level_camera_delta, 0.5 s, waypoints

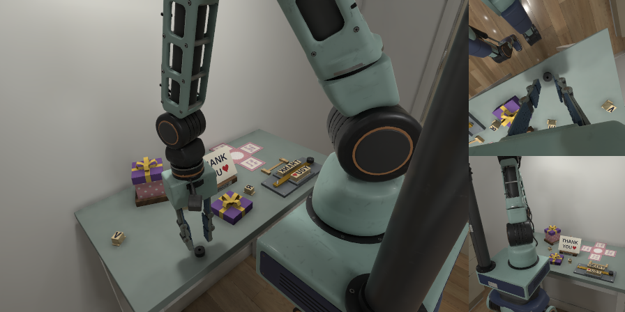R -97 479 447, 1 100 1, -86 1 -51, 35. Base. Camera 1358, -1 51 86, 100 3 0

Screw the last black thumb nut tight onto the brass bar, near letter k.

R498525500500517500500
